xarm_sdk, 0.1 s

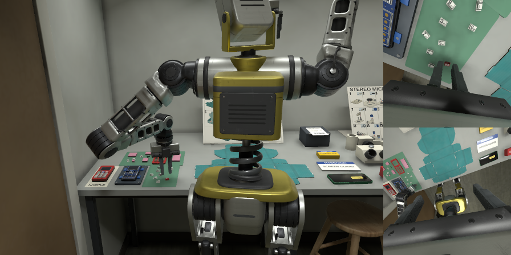R 338 -47 554, 0 0 -100, 0 -100 0, 110. L 223 316 39, 0 0 -100, 38 -93 0, 20. Base. Camera -869 4 589, 94 17 -31, 17 -98 -3
right.set_servo_cartesian([338.1, -47.2, 554.3, -179.9, 0.0, 0.0])
right.set_gripper_position(850)
left.set_servo_cartesian([222.9, 315.8, 38.5, -179.9, -0.1, 22.2])
left.set_gripper_position(154)
base.move(0.0, 0.0, 0.0)

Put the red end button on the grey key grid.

right.set_servo_cartesian([338.0, -47.5, 554.3, -179.9, 0.0, 0.0])
left.set_servo_cartesian([222.7, 313.7, 33.5, -180.1, 0.0, 22.1])
